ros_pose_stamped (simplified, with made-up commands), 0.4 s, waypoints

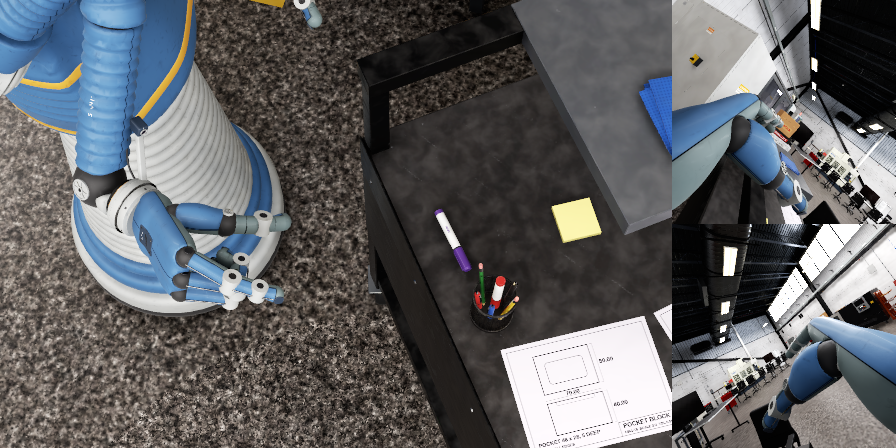R 607 -534 1469, 97 18 -19, 25 -86 45, 92, tips 26 -8 198, 27 149 200, 11 70 120, -18 65 107. L 565 -8 1435, 87 -48 -9, -48 -82 -31, 154, tips 26 17 196, 37 -167 199, 7 -168 200, -22 -169 194. Camera 941 -1048 2986, -16 36 -92, 96 29 -5
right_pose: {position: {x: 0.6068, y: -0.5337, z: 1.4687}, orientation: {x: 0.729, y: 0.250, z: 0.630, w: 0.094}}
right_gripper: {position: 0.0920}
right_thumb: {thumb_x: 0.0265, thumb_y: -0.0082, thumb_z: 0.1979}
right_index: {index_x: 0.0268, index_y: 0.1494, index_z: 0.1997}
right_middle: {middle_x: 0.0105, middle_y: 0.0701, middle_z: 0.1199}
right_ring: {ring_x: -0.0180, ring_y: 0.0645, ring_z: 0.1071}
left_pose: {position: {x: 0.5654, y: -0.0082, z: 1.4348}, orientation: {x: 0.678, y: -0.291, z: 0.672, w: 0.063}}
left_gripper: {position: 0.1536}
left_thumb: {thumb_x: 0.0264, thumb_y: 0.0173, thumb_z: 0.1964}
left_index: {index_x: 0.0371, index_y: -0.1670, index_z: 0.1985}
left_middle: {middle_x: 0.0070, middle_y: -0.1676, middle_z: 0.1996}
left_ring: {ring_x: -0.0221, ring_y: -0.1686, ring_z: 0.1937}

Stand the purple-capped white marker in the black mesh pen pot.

right_pose: {position: {x: 0.6397, y: -0.4821, z: 1.4049}, orientation: {x: 0.713, y: 0.379, z: 0.569, w: 0.155}}
right_gripper: {position: 0.0768}
right_thumb: {thumb_x: 0.0266, thumb_y: 0.0000, thumb_z: 0.1981}
right_index: {index_x: 0.0269, index_y: 0.1306, index_z: 0.1999}
right_middle: {middle_x: 0.0104, middle_y: 0.0697, middle_z: 0.1203}
right_ring: {ring_x: -0.0180, ring_y: 0.0645, ring_z: 0.1069}
left_pose: {position: {x: 0.5663, y: -0.0085, z: 1.4342}, orientation: {x: 0.678, y: -0.291, z: 0.672, w: 0.063}}
